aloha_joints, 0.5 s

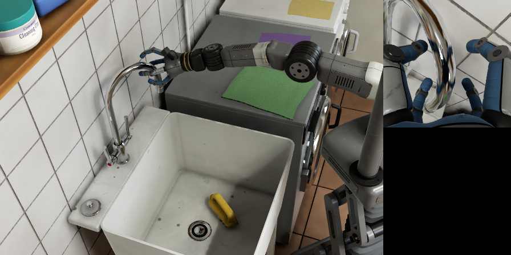R joints -43 75 33 98 12 6, 544 550 1167, 55 79 -28, 74 -61 -28, 70, tips 0 -42 123, 42 0 123, 0 42 123, -42 0 123. Torso joints 373. Camera -676 839 2127, 67 -23 -71, -39 -92 -7
[-0.745, 1.303, 0.582, 1.703, 0.216, 0.100, 0.56, 0.000, -0.042, 0.123, 0.042, 0.000, 0.123, 0.000, 0.042, 0.123, -0.042, 0.000, 0.123, 0.373]

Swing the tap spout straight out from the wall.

[-0.745, 1.314, 0.560, 1.672, 0.214, 0.132, 0.38, 0.000, -0.030, 0.123, 0.030, 0.000, 0.123, 0.000, 0.030, 0.123, -0.030, 0.000, 0.123, 0.373]
